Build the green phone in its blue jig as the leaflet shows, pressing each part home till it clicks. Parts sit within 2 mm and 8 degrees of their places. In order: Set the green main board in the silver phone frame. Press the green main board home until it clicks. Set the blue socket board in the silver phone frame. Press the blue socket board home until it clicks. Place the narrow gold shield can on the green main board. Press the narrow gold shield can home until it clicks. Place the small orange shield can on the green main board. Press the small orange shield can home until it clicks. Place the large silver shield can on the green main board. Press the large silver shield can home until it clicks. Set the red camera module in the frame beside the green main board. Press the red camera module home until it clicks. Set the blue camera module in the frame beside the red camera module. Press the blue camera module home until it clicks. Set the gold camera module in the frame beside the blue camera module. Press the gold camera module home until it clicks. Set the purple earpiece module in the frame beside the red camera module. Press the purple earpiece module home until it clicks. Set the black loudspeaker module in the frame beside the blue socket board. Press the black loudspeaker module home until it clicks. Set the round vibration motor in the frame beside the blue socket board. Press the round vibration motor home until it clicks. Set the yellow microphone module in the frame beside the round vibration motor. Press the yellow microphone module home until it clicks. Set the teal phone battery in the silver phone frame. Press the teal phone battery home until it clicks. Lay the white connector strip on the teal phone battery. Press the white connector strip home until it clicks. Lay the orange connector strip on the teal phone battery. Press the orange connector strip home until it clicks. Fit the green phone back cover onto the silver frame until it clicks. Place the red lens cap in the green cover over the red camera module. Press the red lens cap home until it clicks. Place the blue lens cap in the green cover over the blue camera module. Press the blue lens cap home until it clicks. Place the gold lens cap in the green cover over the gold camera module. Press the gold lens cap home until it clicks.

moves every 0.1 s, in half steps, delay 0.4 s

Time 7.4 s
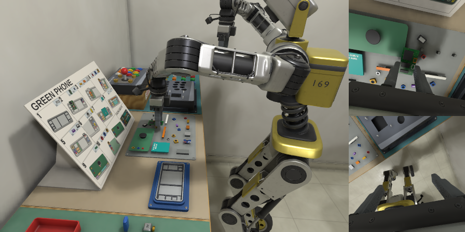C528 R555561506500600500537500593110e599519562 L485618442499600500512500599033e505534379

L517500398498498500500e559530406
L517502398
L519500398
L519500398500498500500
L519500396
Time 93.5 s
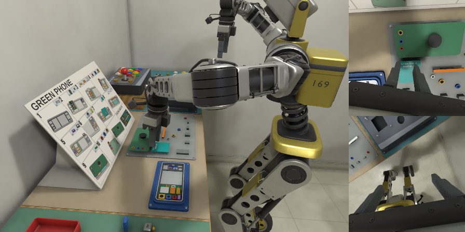C528 R555561506500600500537500593110e599519562 L482618412492600502536502593029e516540350

L469500592499512496500
L475502575499512496500
L482502553500508498500
L487504532500506498500
L494502515
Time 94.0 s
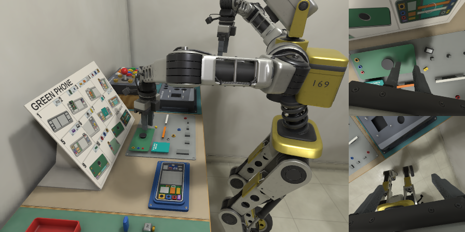C528 R555561506500600500537500593110e599519562 L473618440497600501547501588029e504540378

hold
L498500500
L498500500
hold
L500502500
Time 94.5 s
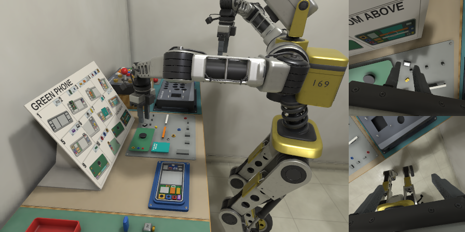C528 R555561506500600500537500593110e599519562 L468619453500600500553500585029e502544392

L500510498500498500500
L500520498500496500500
L500524500
L500522500
L500516500
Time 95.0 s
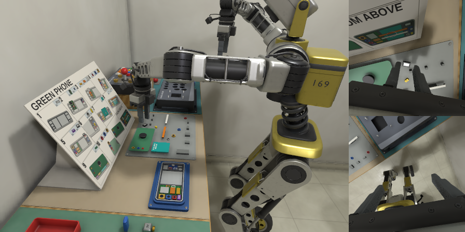C528 R555561506500600500537500593110e599519562 L468619453500600500553500585029e502544392

L500510500
hold
hold
L500500500500500500481
hold
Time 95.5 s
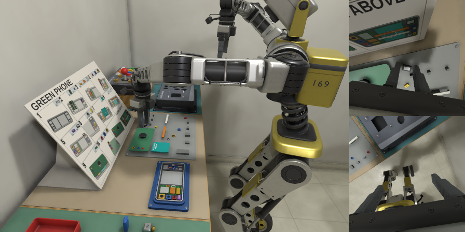C528 R555561506500600500537500593110e599519562 L468624453500600500551500586029e502546393

hold
hold
hold
hold
L500486500
